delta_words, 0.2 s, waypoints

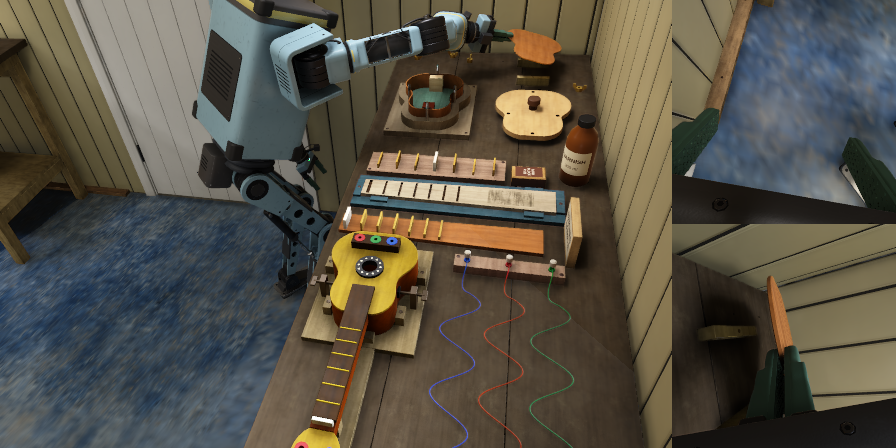R 494 820 1790, 95 26 15, 27 -96 -3, 4. L -219 1464 1946, 51 85 -12, -24 1 -97, 110. Base. Camera 1825, -7 66 74, 99 10 0

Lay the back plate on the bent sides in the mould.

R left 20 up 38 near 4 tipaway 0 close 3 L right 0 B500500500
